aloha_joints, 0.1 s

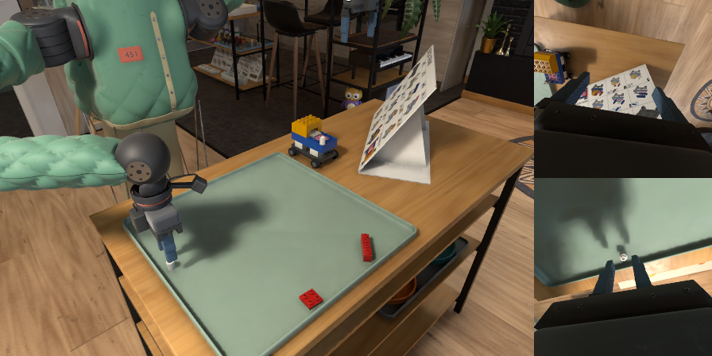R joints 81 49 -88 111 -98 87 -28, 720 -204 58, 0 0 -100, 100 0 0, 30. L joints 31 123 -32 127 115 -76 17, 438 600 300, 0 0 -100, 0 100 0, 110. Torso joints 611. Base. Camera 1260 -321 558, -69 46 -55, 57 82 -3
[0.541, 2.152, -0.558, 2.223, 2.005, -1.325, 0.289, 1.00, 1.408, 0.861, -1.541, 1.938, -1.707, 1.515, -0.492, 0.28, 0.611, 0.000, 0.000, 0.000]

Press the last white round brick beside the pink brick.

[0.541, 2.151, -0.557, 2.223, 2.005, -1.325, 0.290, 1.00, 1.391, 0.858, -1.548, 1.930, -1.724, 1.500, -0.495, 0.28, 0.611, 0.000, 0.000, 0.001]
